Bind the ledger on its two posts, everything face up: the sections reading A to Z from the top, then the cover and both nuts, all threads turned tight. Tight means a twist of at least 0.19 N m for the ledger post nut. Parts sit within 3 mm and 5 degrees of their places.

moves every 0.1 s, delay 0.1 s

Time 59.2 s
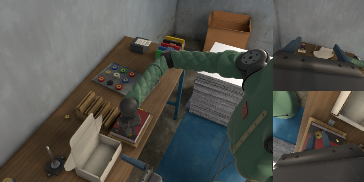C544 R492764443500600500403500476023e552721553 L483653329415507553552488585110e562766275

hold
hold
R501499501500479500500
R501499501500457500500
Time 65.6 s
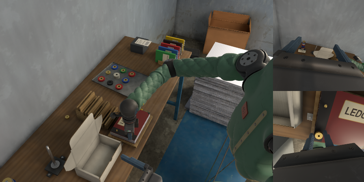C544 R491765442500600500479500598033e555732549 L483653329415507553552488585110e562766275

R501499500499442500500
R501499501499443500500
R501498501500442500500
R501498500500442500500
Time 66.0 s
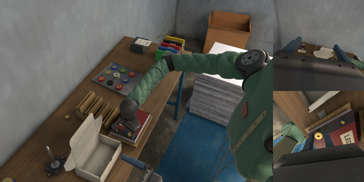C544 R491766442500600500419500558033e553725552 L483653329415507553552488585110e562766275

R501498500500442500500
R501498501499442500500
R502499501499442499500
R501498500500443499500
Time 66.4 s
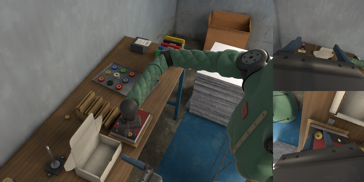C544 R492765442500600500402500479033e550718554 L483653329415507553552488585110e562766275

R501498500500442500500
R501499500499442500500
R501499501500443500500
R501498501500442500500
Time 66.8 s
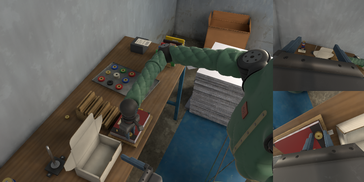C544 R492766442500600500450500413033e548712555 L483653329415507553552488585110e562766275

R501498500500443499500
R501499500500442499500
R500498500500442500500
R501498501500442500500
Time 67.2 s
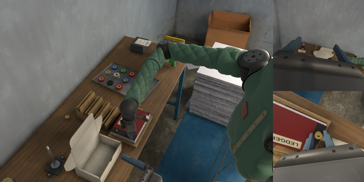C544 R491765442500600500541500409033e546704556 L483653329415507553552488585110e562766275

R501499501500446500500
R501499500499466500500
R501499500500487500500
hold
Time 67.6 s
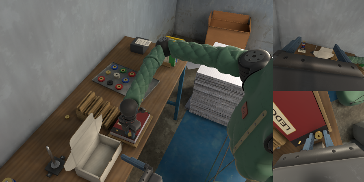C544 R492766442500600500580500440033e545701557 L483653329415507553552488585110e562766275

R501498500500500500500
R501498500500501500467
hold
hold
R501499501
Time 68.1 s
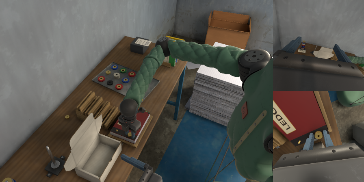C544 R492765442500600500580500440024e545701557 L483653329415507553552488585110e562766275

R501499501500504500500
R501499501500523500500
R501499501500544500500
R501499501500556500500
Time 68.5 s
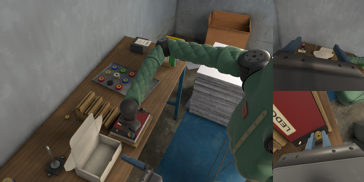C544 R492765442500600500572500431023e545702557 L483653329415507553552488585110e562766275

R501499501500558500500
R501499501500557500500
R501499501500557501500
R501499501501558501500
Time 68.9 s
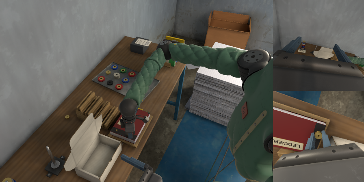C544 R492765442501600500489500401023e547709556 L483653329415507553552488585110e562766275

R501499501501558500500
R501499501500558500500
R501499501500557500500
R501499501501557500500
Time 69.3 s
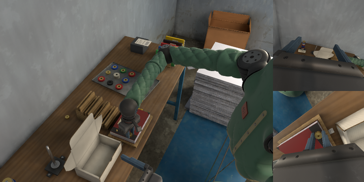C544 R492765442500600500419500442023e550715555 L483653329415507553552488585110e562766275

R501499501501558500500
R501499501501558500500
R502499500500558501500
R501499500500558501500
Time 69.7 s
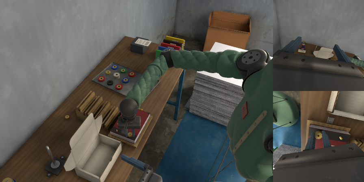C544 R491765442501600500401501511023e551721553 L483653329415507553552488585110e562766275

R501499500500557500500
R501499500500557500500
R501499500500557500500
R501499500501557500500
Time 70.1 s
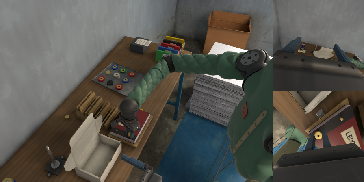C544 R492765442500600499450500587023e555730550 L483653329415507553552488585110e562766275

R501499500501557500500
R501499500500558501500
R501499500500557501500
R501499501500557500500
